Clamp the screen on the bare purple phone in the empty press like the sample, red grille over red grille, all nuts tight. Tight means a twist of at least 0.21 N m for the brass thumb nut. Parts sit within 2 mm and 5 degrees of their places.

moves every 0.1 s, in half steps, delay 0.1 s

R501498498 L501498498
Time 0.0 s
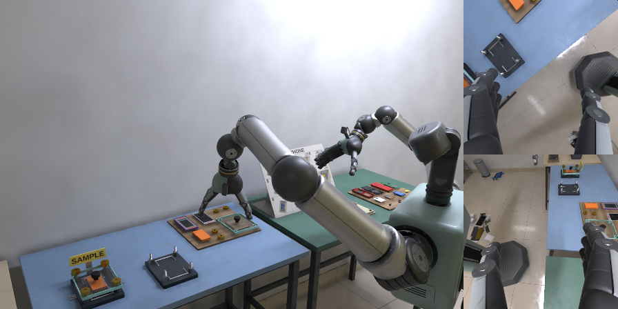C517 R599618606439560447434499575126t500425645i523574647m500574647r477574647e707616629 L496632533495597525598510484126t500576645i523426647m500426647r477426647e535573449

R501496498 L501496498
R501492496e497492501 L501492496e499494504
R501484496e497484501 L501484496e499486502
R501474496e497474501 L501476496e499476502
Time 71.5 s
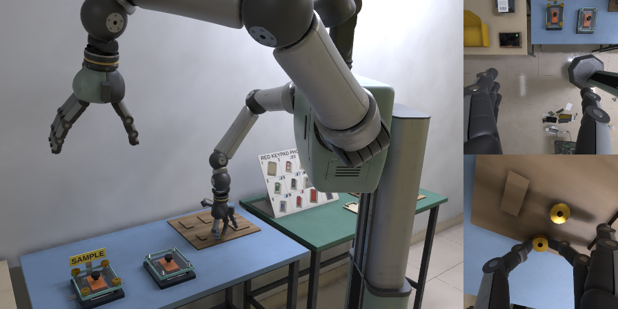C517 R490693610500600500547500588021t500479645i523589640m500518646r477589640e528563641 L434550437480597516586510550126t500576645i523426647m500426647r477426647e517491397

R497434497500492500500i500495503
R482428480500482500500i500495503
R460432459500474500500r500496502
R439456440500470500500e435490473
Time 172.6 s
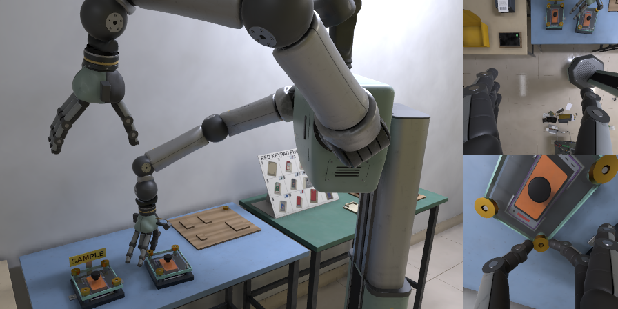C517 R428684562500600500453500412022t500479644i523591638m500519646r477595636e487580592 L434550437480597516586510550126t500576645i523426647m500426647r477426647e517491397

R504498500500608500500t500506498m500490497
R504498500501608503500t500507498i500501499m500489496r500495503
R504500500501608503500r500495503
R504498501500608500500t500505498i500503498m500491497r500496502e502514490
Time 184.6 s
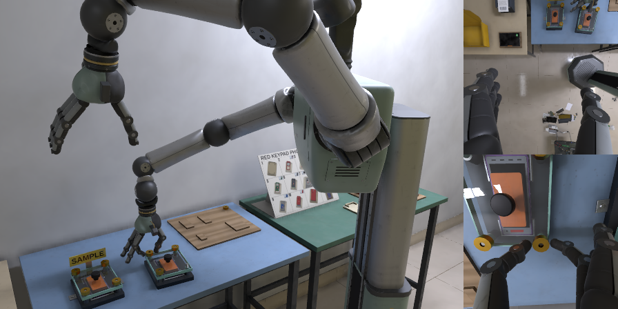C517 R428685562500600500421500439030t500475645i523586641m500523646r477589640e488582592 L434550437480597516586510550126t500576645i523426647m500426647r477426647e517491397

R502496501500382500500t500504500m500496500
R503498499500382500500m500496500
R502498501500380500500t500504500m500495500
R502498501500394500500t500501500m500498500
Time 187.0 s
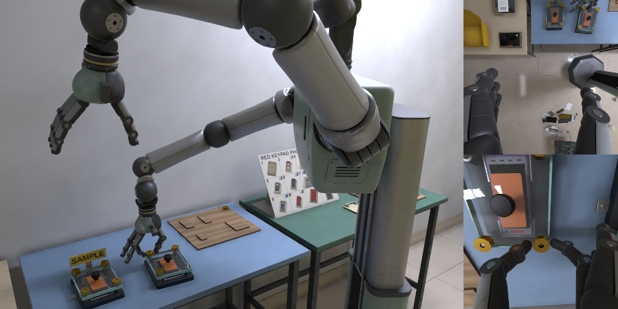C517 R428685562500600500420500440029t500476644i523589640m500523646r477590639e489583592 L434550437480597516586510550126t500576645i523426647m500426647r477426647e517491397

R502498501500380500500t500503501m500496501
R502498501500380500500m500495500
R502496501499380497500t500505500
R504498501499388497500t500502499i500501499m500495498
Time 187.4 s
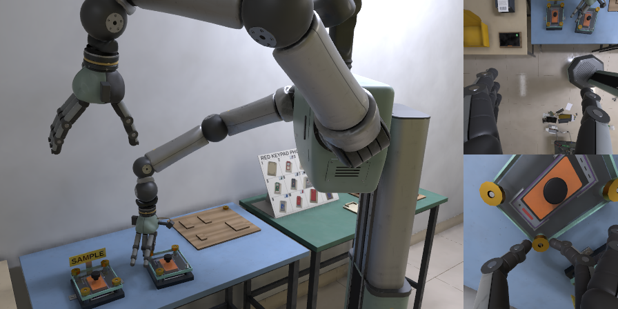C517 R428685562499600500497500400026t500477645i523601630m500521647r477601631e487578592 L434550437480597516586510550126t500576645i523426647m500426647r477426647e517491397

R502498501500428500500t500505498i500497503m500491497r500499501e489482489
Rt500507497i500494505m500487495r500495504
R502498501500496500500i500494505r500492506
Rt500508498i500494505m500487496r500493506
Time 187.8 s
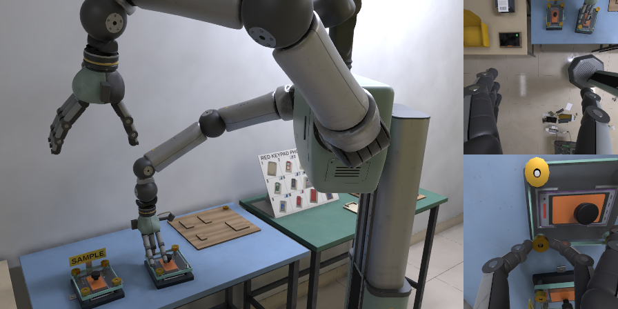C517 R428685562500600500549500413022t500479644i523600631m500519646r477600631e485575592 L434550437480597516586510550126t500576645i523426647m500426647r477426647e517491397

Ri500494505r500494505
R502496501500510500500i500493505r500493504
R502496501499550502500i500493505
R502498501501594503500
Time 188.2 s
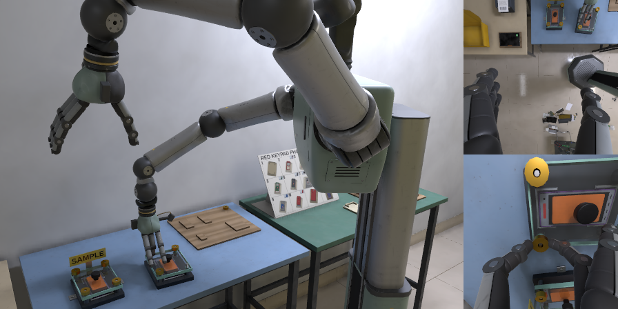C517 R428685562500600500547500412021t500479645i523593637m500518646r477592638e485575591 L434550437480597516586510550126t500576645i523426647m500426647r477426647e517491397

R504498501502616501500i500495503r500502499
R504498501500618500500
R504498501500620500500
R504498501502622501500i500497501
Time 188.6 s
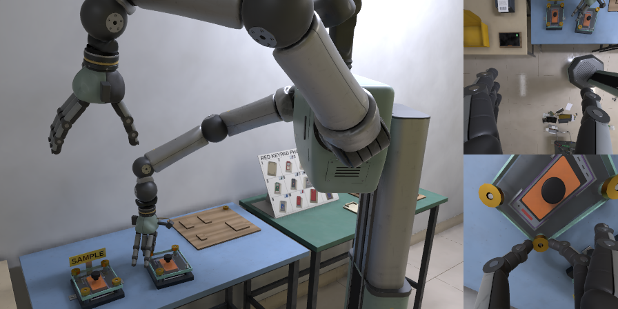C517 R428685562500600500472500404021t500479645i523586641m500518646r477586642e487580592 L434550437480597516586510550126t500576645i523426647m500426647r477426647e517491397

R504498500502618501500
R504498500499618502500i500497501m500488496e505516493
R504498501499618502500i500496502
R504498501500622500500t500505498m500491497
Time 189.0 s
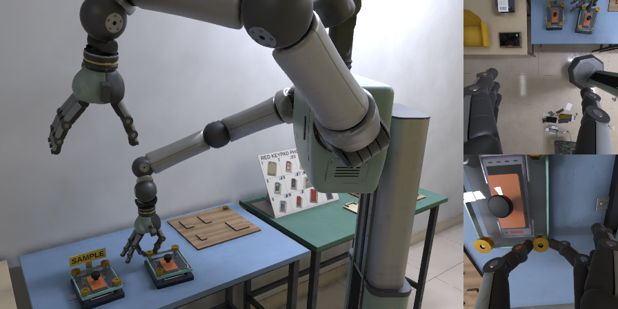C517 R428685562500600500407500462021t500479645i523583643m500518647r477589640e489585592 L434550437480597516586509550126t500576645i523426647m500426647r477426647e517491397

R504498500502622501500t500502499i500500501m500497499
R504498500502602501500t500499500i500502499m500501500
R504498500500520500500
R504498501500432500500t500499500i500501499
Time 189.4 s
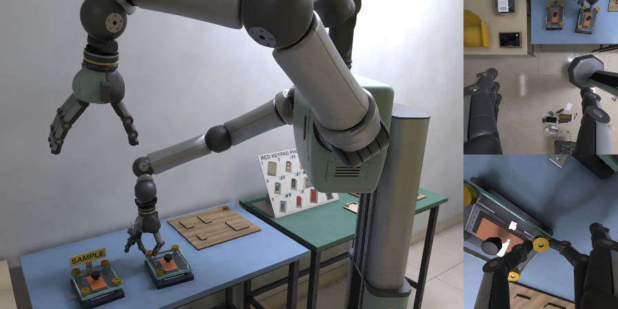C517 R428685562500600500411500545023t500479645i523582644m500520647r477589640e491589591 L434550437480597516586510550126t500576645i523426647m500426647r477426647e517491397

R502496501500390500500t500498500m500500499
R503498499498378499500t500496500m500502500e485474499
R503498499498378499500t500495500m500503499
R502496501500380500500t500497500m500503500
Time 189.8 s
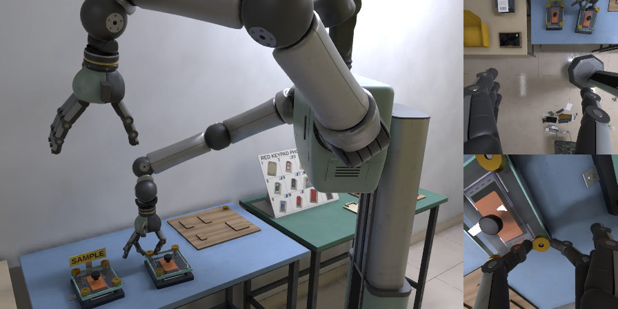C517 R428685562500600500402500480027t500477645i523583643m500522647r477589640e489585591 L434550437480597516586510550126t500576645i523426647m500426647r477426647e517491397

R502496501500380500500i500506497r500504497
R502496501500380500500t500502500i500520486m500498500r500514489
R502498501499382497500t500505500m500495500
R504498501499380497500
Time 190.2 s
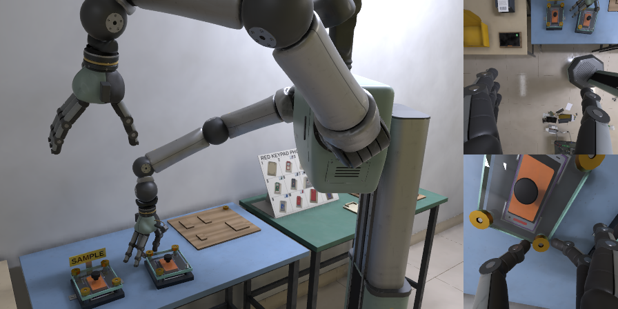C517 R428685562500600500454500411032t500474645i523589640m500524646r477591638e488581592 L434550437480597516586510550126t500576645i523426647m500426647r477426647e517491397

R502498501500380500500t500505500m500495500e485472490
R502498501500398500500t500501499i500501499m500497499
R503496499500480500500t500504498i500497502m500493497r500499501
R504498500500570500500t500507497i500494505m500489495r500494505
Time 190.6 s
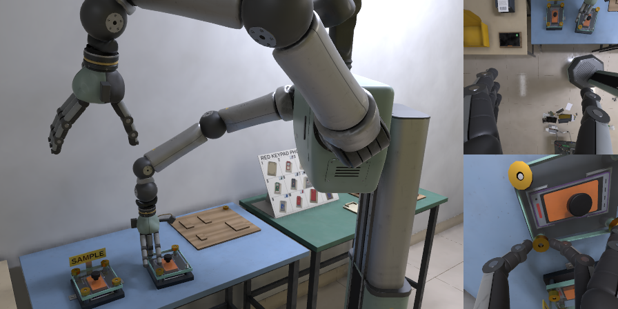C517 R428685562500600500537500407024t500478645i523602629m500520647r477602629e485575591 L434550437480597516586510550126t500576645i523426647m500426647r477426647e517491397

R504498501499610502500i500494505r500492507
R504498501499620502500t500508498i500494505m500490497r500493506
R504498501500620500500i500494505r500494505
R504498501500622500500i500493505r500494504
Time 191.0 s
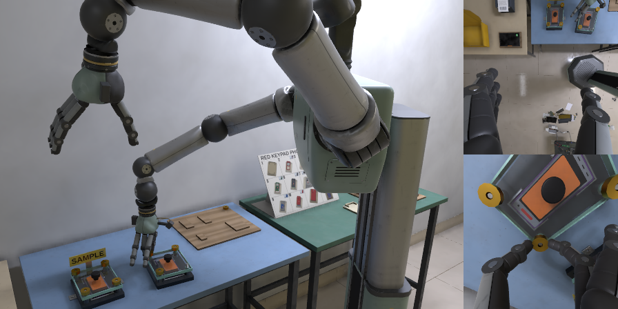C517 R428685562500600500472500404022t500479644i523596635m500518645r477596635e487580592 L434550437480597516586509550126t500576645i523426647m500426647r477426647e517491397

R504498500502620501500i500493504m500489497r500495504
R504498500502620501500i500494504e504516489
R504498500500620500500i500494504r500495503
R504498500499620502500t500505498i500495503m500491497r500497502
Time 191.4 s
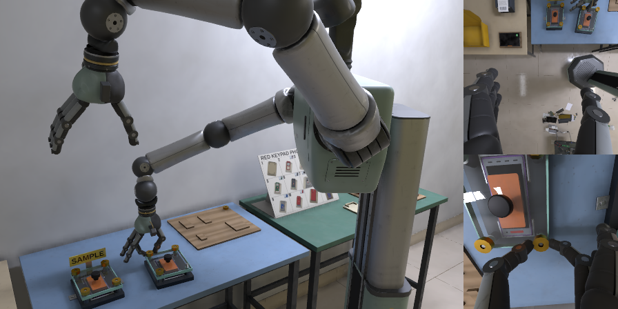C517 R428685562500600500407500462021t500480644i523588640m500519646r477590639e489584591 L434550437480597516586510550126t500576645i523426647m500426647r477426647e517491397

R504498500501620503500t500502499i500499500m500497499r500500499
R504498500502604501500t500499500i500503498m500501500r500503498
R503498499500524500500
R502498501498432499500t500499500
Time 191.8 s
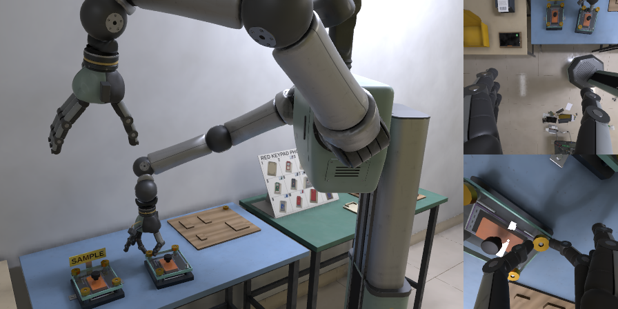C517 R428685562500600500411500545023t500479644i523585642m500520646r477588640e491589591 L434550437480597516586510550126t500576645i523426647m500426647r477426647e517491397

R502498501500388500500t500498500m500500499
R502498501500380500500t500496500m500502500e484474496
R502496501498380499500m500502500
R502496501500382500500i500502499r500501499
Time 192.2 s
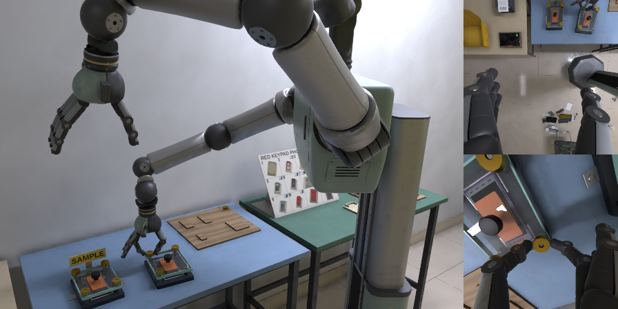C517 R428685562500600500402500479027t500477644i523588640m500522646r477590639e490585591 L434550437480597516586510550126t500576645i523426647m500426647r477426647e517491397

R504498500500380500500i500508494r500507495
R502498501500382500500t500501500i500514489m500499500r500512490
R502498501501382498500t500504500m500496500
R502498501501380498500
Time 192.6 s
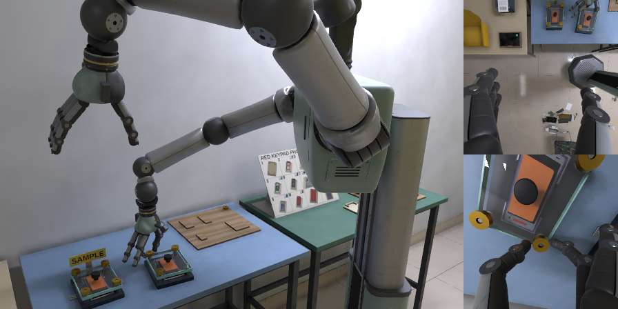C517 R428685562500600500454500411030t500475644i523595636m500523646r477597634e488581592 L434550437480597516586510550126t500576645i523426647m500426647r477426647e517491397

R502496501498380499500m500496500e484472492
R504498501498390499500t500499500m500499500
R504496501500430500500t500503499i500498502m500494498r500503497
R504498500t500506498i500494505m500490496r500499500
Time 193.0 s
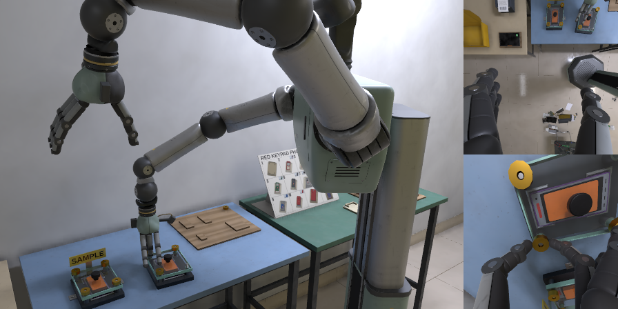C517 R428685562500600500539500408025t500478645i523602629m500520646r477598633e485575592 L434550437480597516586510550126t500576645i523426647m500426647r477426647e517491397

Rt500507498m500488496r500496503
Rt500508498i500494505r500495504
R502498501500508500500i500494505r500497502
R502498501500550500500i500493505m500489497r500498501
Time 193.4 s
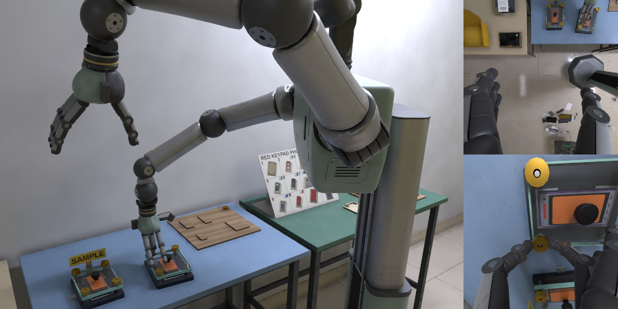C517 R428685562500600500549500413022t500479644i523597634m500518646r477592638e485575592 L434550437480597516586510550126t500576645i523426647m500426647r477426647e517491397

R502498501500594500500i500493505r500498501
R502498501499616502500r500496502
R502498501501620503500i500494504m500488496r500495503
R504498501502620501500r500494503
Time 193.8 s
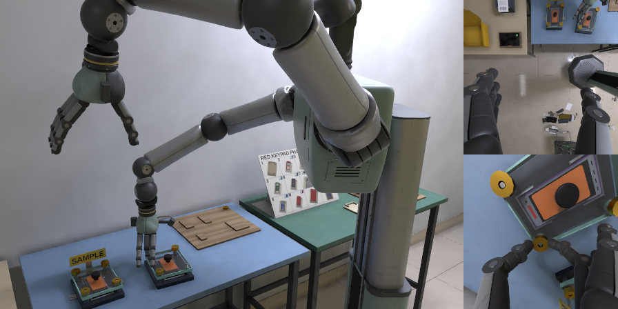C517 R428685562500600500493500400021t500479644i523590639m500518646r477589640e487579592 L434550437480597516586510550126t500576645i523426647m500426647r477426647e517491397

R504498501500620500500r500495503
R504498501500620500500e505516491
R504498501500620500500r500496502
R504498500502618501500
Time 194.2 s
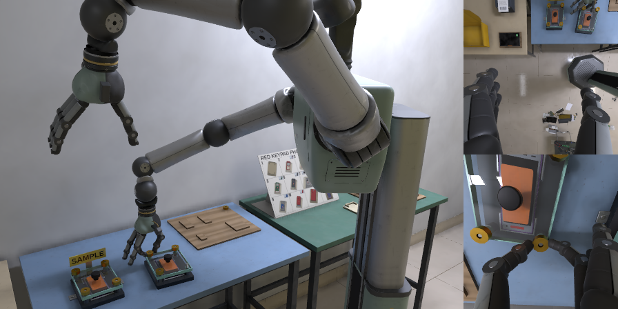C517 R428685562500600500417500444021t500479644i523585642m500518646r477583643e489583592 L434550437480597516586509550126t500576645i523426647m500426647r477426647e517491397

R504498500501620503500t500505498m500491497r500499500
R504498501501620503500t500502499m500497499r500502499
R504498501500602500500t500499500m500501500
R504498500500520500500
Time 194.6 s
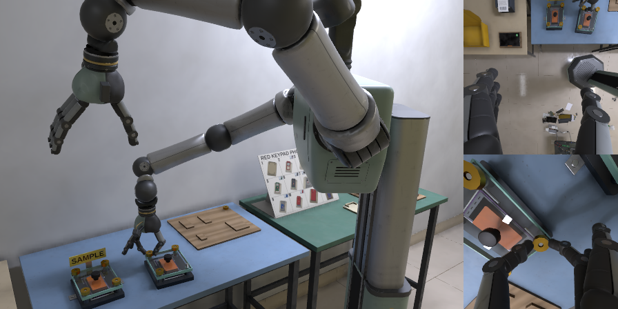C517 R428685562500600500404500529022t500479644i523585642m500519646r477581644e491588591 L434550437480597516586510550126t500576645i523426647m500426647r477426647e517491397

R504498500500432500500t500499500
R502498501498388499500t500498500m500500499e486476497
R502498501498380499500t500496500m500502500
R503496499500380500500
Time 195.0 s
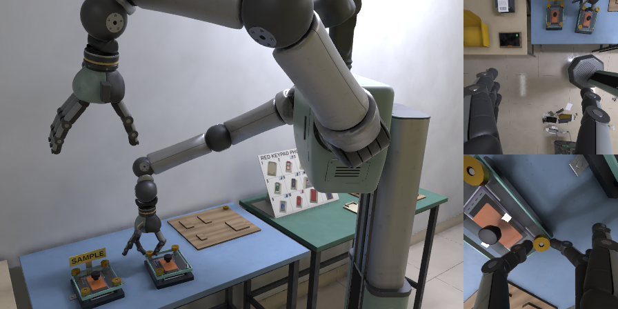C517 R428685562500600500400500502026t500478644i523585642m500522647r477583643e490587591 L434550437480597516586510550126t500576645i523426647m500426647r477426647e517491397

R503496499500382500500t500498500
R502498501500380500500i500505497r500506497
R502498501500380500500i500518487m500499500r500520486
R502498501499380497500t500504500m500496500e485474488
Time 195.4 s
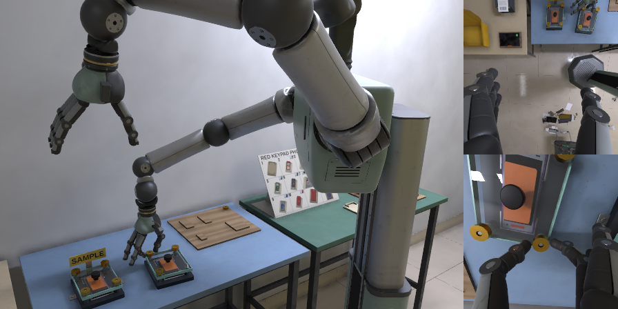C517 R428685562500600500436500424030t500475644i523586642m500523646r477584643e488582592 L434550437480597516586510550126t500576645i523426647m500426647r477426647e517491397

R502496501499382497500
R502498501500382500500m500496500
R503498499500394500500t500499501m500499500
R502498501500476500500t500502499i500502498m500495498r500499500
